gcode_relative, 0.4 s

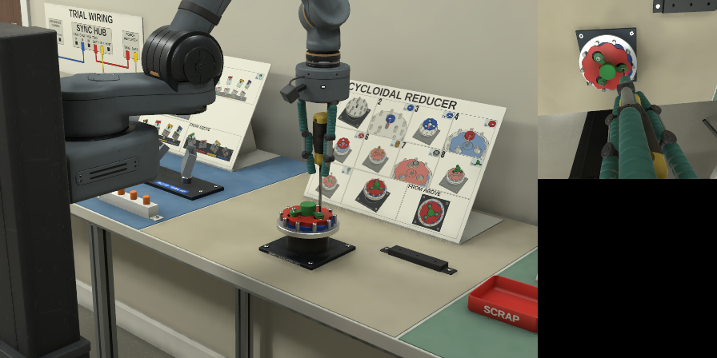R 481 -141 184, 1 0 -100, 65 -76 1, 26. Base. Camera -650 -1079 655, 69 65 -32, 69 -72 1

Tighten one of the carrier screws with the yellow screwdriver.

G91 G1 X-0.4 Y2.3 Z0.0 A0.2 B0.3 C-29.9 S0.0
